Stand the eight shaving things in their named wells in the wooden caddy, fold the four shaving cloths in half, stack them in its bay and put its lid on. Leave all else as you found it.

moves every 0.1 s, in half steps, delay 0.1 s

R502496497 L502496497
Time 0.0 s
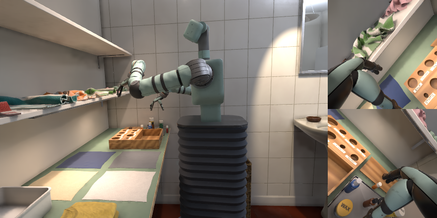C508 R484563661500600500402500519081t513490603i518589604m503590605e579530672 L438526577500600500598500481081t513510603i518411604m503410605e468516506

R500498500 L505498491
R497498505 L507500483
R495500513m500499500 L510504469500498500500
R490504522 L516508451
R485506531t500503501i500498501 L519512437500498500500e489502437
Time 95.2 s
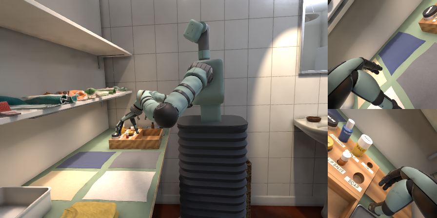C508 R456578650499600500401499516041t512513604i518566605m503567605e551549660 L451570505500600500600500491081t513510603i518411604m503410605e501538434

R541496566i500502500
R541496566500502500500m500501500
R539496565500504500500t500498500i500502500m500502500
R539498565
R539500565
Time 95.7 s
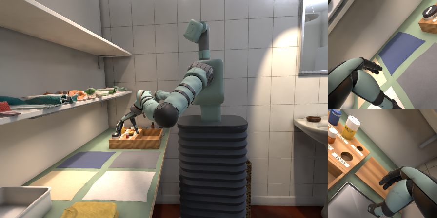C508 R466578667500600500402500518045t512511604i518568605m503569605e560545665 L451570505500600500600500491081t513510603i518411604m503410605e501538434

R535508556500502500500e530494503
R527518545e521504496
R518528526
R507532508
R503524499
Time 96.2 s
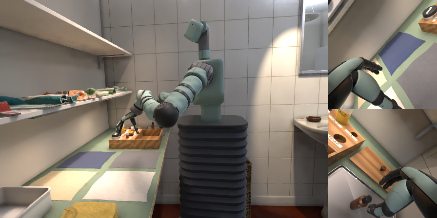C508 R473584679500600499402500519047t512510604i518569605m503569605e568543666 L451570506500600500600500491081t513510603i518411604m503410605e501538434

R502514497
hold
hold
hold
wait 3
R499496497
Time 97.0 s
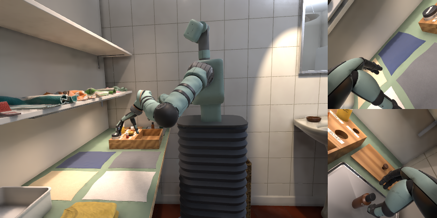C508 R473587679500600500402500519047t512510604i518569605m503569605e568545664 L451570506500600500600500491081t513510603i518411604m503410605e501538434

hold
hold
hold
R503500499
R503504499
R503510499
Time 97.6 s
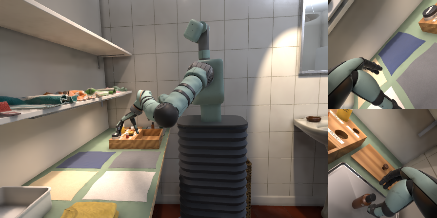C508 R472587679500600500402500519047t512510604i518569605m503569605e568545664 L451570506500600500600500491081t513510603i518411604m503410605e501538434

R501516498
R501522498
R504524497t501501500i500499500m500499500
R504526497
R501526498t500502500
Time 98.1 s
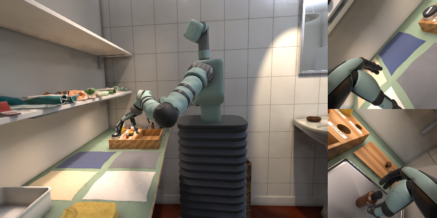C508 R473595679500600500402500519046t513510604i518569605m503569605e567548662 L451570506500600500600500491081t513510603i518411604m503410605e501538434

R501522498t500501500
R503520499t500501500
R501516498m500499500
R501512498
R503506499
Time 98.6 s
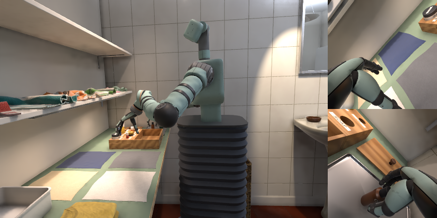C508 R472601679500600500402500519045t513511604i518568605m503568605e567550660 L451570506500600500600500491081t513510603i518411604m503410605e501538434

R503502499
hold
R501498498
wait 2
Rt500503500i500497500m500497500
Rt500508500i500491500m500491500
Rt500512500i500488500m500488500
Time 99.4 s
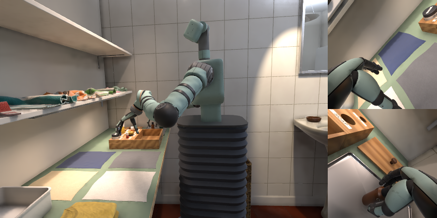C508 R472601679500600500402500519042t513512604i518567605m503566605e567551660 L451570505500600500600500491081t513510603i518411604m503410605e501538434

Rt500511500i500488500m500488500
Rt500509500i500493500m500495500
Rt500499500i500496500m500497500
Rt500501500i500499500
Rt501507498i499495498m501496498
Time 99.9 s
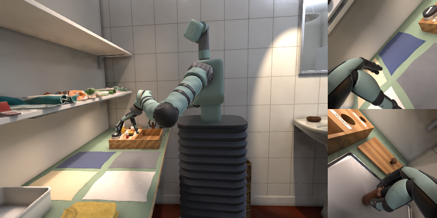C508 R472601679500600500402500519022t513521605i518556605m503556606e567551660 L451570505500600500600500491081t513510603i518411604m503410605e501538434

Rt501514496i499493498m501495498
Rt501515496i499492498
Rt501515496i500492498m500494498
Rm500493498
hold
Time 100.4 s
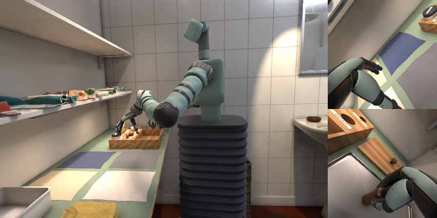C508 R472601679500600500402500519020t513522604i518555605m503555605e567551660 L451570506500600500600500491081t513510603i518411604m503410605e501538434

hold
R501488498
R501476498
R503458499
R501440498
R497426496
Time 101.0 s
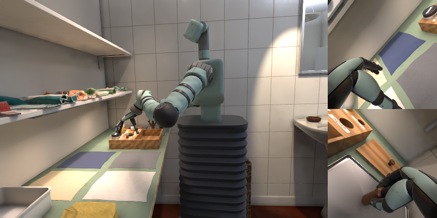C508 R473597679500600500402500519020t513522604i518554605m503555606e567549661 L451570506500600500600500491081t513510603i518411604m503410605e501538434

R490422492e491476520
R473434478e473486512
R456448464
R443470454
R438488451500498500500
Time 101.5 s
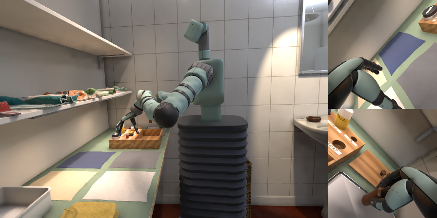C508 R467579674500600500402500519020t513522604i518554605m503555606e562544666 L451570506500600500600500491081t513510603i518411604m503410605e501538434

R436496451
R437496449
R437496449500498500500
R437496449
R439496450
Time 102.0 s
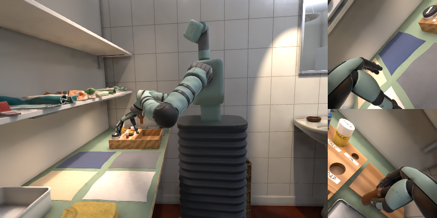C508 R448578660501600500402501517020t513522604i518554605m503555606e544546660 L451570506500600500600500491081t513510603i518411604m503410605e501538434

R439496450501498503500
R436496451
R438496451
R444502453
R451506457
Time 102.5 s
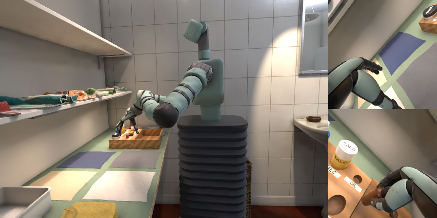C508 R430578647501600500401501516020t513522604i518554605m503555606e526546651 L451570505500600500600500491081t513510603i518411604m503410605e501538434

R462510465500498500500
R472514475
R484510484
R491504491
R497500496
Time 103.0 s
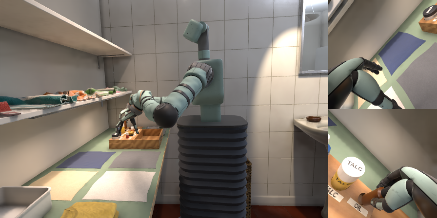C508 R420582638501600500401501515020t513522604i518554605m503555606e516544643 L451570505500600500600500491081t513510603i518411604m503410605e501538434

hold
hold
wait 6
R502498501
R502502501
R503504499
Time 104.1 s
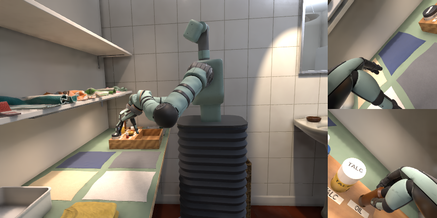C508 R419583638501600500401501515020t513522604i518554605m503555606e516544642 L451570505500600500600500491081t513510603i518411604m503410605e501538434

R503504499
R503506499
R503506499
R503506499
R502508501
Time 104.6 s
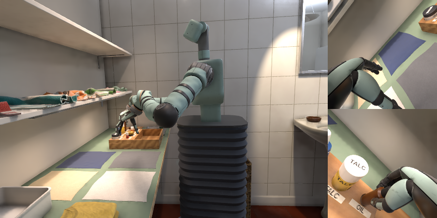C508 R419585638501600500401501515020t513522604i518554605m503555606e516545642 L451570505500600500600500491081t513510603i518411604m503410605e501538434

R502508501
R503506499
R503506499
R502508501
R502508501
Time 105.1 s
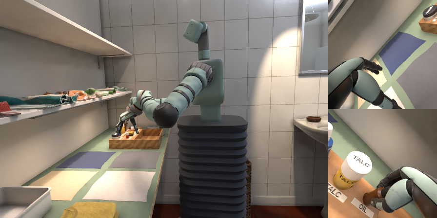C508 R419589637501600500401501515020t513522604i518554605m503555606e516546641 L451570505500600500600500491081t513510603i518411604m503410605e501538434

R503506499
R503506499
R502504501
R502502501
R503500499
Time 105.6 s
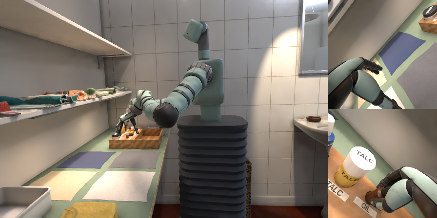C508 R419591638501600500401501515020t513522604i518554605m503555606e516546641 L451570505500600500600500491081t513510603i518411604m503410605e501538434

R503500499
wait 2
Rt500507499i500496499m500497499
Rt500499500i500499500m500499500
Ri500501500m500501500
Rt500499500i500502500m500502500
Rt500499500i500503500m500503500
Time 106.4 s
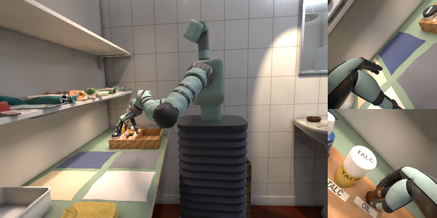C508 R419591638501600500401501515022t513520604i518555605m503556606e516546640 L451570505500600500600500491081t513510603i518411604m503410605e501538434

Rt500498500i500503500m500503500
Rt500492500i500508500m500509500
Rt500493500m500507500
Rt500496500
Rt500499500
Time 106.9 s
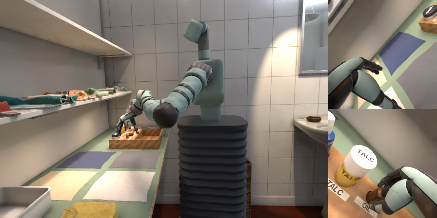C508 R419592638501600500401501515035t513515605i518562605m503563606e516546640 L451570505500600500600500491081t513510603i518411604m503410605e501538434

Ri499501500
Rm500500499
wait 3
R503488499
R503476499
R502458501
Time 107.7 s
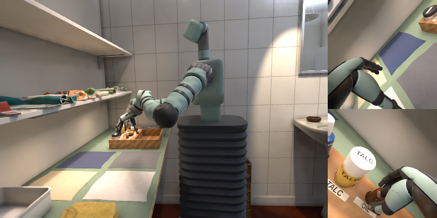C508 R419590637501600500401501515038t513514604i517564605m503565605e516546641 L451570505500600500600500491081t513510603i518411604m503410605e501538434

R503442502i500501500
R511434509500502500500
R522436519t500499500i500502500m500501500
R539462538500504500500
R554488551500508500500t500498500m500502500
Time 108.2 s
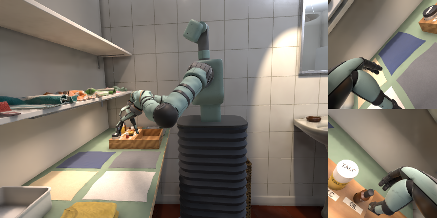C508 R422575641500600500401500517039t513513605i517566605m503565605e517543645 L451570505500600500600500491081t513510603i518411604m503410605e501538434

R559500558500508500500
R559502558500508500500t500498500i500502500m500502500
R559502558500508500500
R560502556498508499500t500498500i500502500m500502500
R558502555498508499500
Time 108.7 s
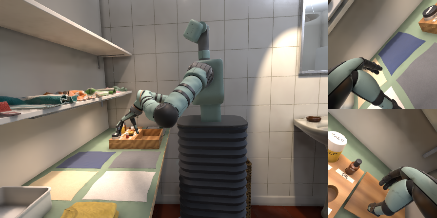C508 R438576657500600500403500524044t513511605i517568605m503568605e532546655 L451570505500600500600500491081t513510603i518411604m503410605e501538434

R558502555500508500500t500498500i500502500m500502500
R559502558501508498500
R559502558501508498500t500498500i500502500m500502500
R560502556500508500500
R560502556500508500500t500498500i500502500m500502500
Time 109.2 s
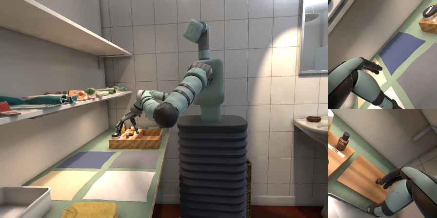C508 R455577673500600500405500532048t513509605i517570605m503570605e548545663 L451570505500600500600500491081t513510603i518411604m503410605e501538434

R558502555500508500500
R558502555501508498500t500498500i500502500m500502500e547494510
R558502555501508498500e544492507
R557502557500508500500t500498500i500502500m500502500e544490507
R557502557500506500500t500498500
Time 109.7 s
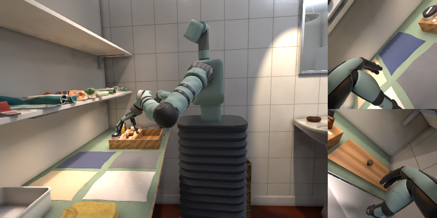C508 R470579689500600500408500539053t513507605i518572605m503572605e563542666 L451570506500600500600500491081t513510603i518411604m503410605e501538434

R558506555501504498500t500497500i500502500m500502500
R557506557501504498500
R556510556t500498500i500502500m501502500
R550516551
R541524541502500501500t500499500
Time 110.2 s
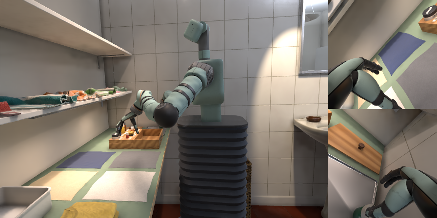C508 R487582707500600499409501542058t513504605i518575605m504575605e575539668 L451570506500600500600500491081t513510603i518411604m503410605e501538434

R526530524
R510532508
R503526499
R501514498
hold
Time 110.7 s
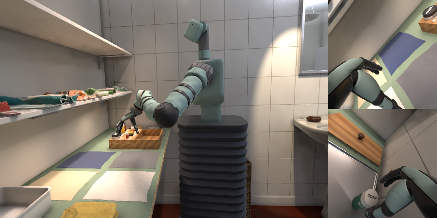C508 R490590711500600500409500542059t513504605i518575605m504575605e575541667 L451570506500600500600500491081t513510603i518411604m503410605e501538434

hold
hold
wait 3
R500496496
hold
hold
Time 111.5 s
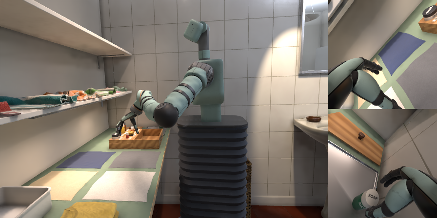C508 R490590710500600500409500542059t513504605i518575605m504575605e575542666 L451570506500600500600500491081t513510603i518411604m503410605e501538434

hold
R501500498
R501504498
R501510498
R501516498
R502520497t500505500i500497500m500498500
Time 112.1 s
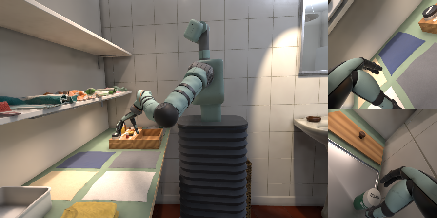C508 R490593710500600500409500542059t513504605i518575605m504575605e575543666 L451570506500600500600500491081t513510603i518411604m503410605e501538434

R504522497t500502500i500498500
R503518499t500504500i500497500
R501512498t500499500i500499500
R501506498
R501502498t500499500
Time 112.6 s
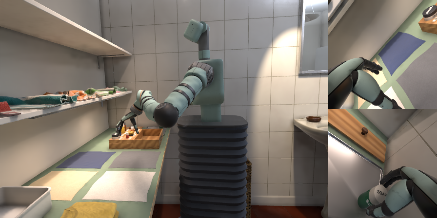C508 R490599710500600500409500542054t513506605i518573605m504573605e574545664 L451570506500600500600500491081t513510603i518411604m503410605e501538434

hold
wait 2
Rt500505500i500494500m500495500
Rt500510500i500489500m500489500
Rt500511500i500488500m500488500
Rt500511500i500489500m500488500
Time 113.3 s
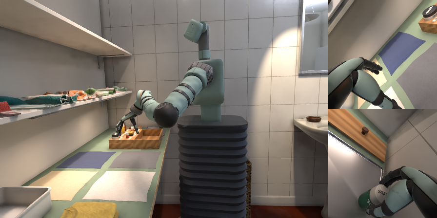C508 R490599710500600500409500542047t513509605i518568605m504569605e573545664 L451570506500600500600500491081t513510603i518411604m503410605e501538434

Rt500509500i500495500m500496500
Rt500499500i500499500m500501500
R503498499t500505499i500496499m500499499
Rt501511497i500492498m500496499
Rt501516496i500489497m500495498
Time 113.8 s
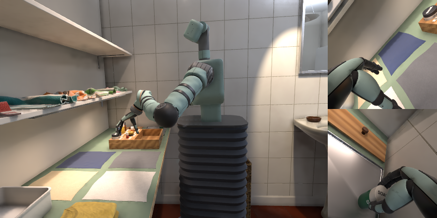C508 R490599710500600500409500542034t513515605i518561606m504562605e573545664 L451570506500600500600500491081t513510603i518411604m503410605e501538434

Rm500495499
R501496498t501516496i499488497m500493498
Rm500493499
hold
Rm500494499
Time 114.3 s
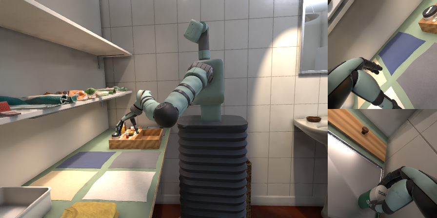C508 R490599710500600500409500542030t513517604i518559605m504561605e573545664 L451570506500600500600500491081t513510603i518411604m503410605e501538434

hold
R501490498
R502482497
R502468497
R500448496
R498432492
